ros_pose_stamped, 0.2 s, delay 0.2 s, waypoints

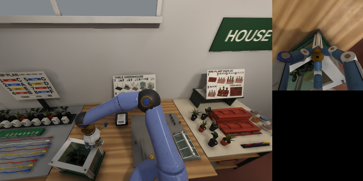R 327 369 185, 1 1 -100, -99 -15 -1, 21, tips 0 -19 147, 16 8 147, -16 10 146. Base. Camera 28 142 806, 81 -8 -58, -9 -100 0
pose: {position: {x: 0.3275, y: 0.3694, z: 0.1851}, orientation: {x: -0.759, y: 0.651, z: -0.001, w: 0.007}}
gripper: {position: 0.0208}
thumb: {thumb_x: 0.0000, thumb_y: -0.0185, thumb_z: 0.1466}
index: {index_x: 0.0157, index_y: 0.0083, index_z: 0.1465}
middle: {middle_x: -0.0160, middle_y: 0.0100, middle_z: 0.1465}
base: {forward: 0.0000, left: 0.0000, turn_left: 0.000}

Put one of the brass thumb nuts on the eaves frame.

pose: {position: {x: 0.3274, y: 0.3701, z: 0.1852}, orientation: {x: -0.424, y: 0.906, z: 0.000, w: 0.004}}
gripper: {position: 0.0055}
thumb: {thumb_x: -0.0010, thumb_y: -0.0111, thumb_z: 0.1431}
index: {index_x: 0.0024, index_y: 0.0046, index_z: 0.1405}
middle: {middle_x: -0.0029, middle_y: 0.0018, middle_z: 0.1394}
base: {forward: 0.0000, left: -0.0002, turn_left: 0.000}
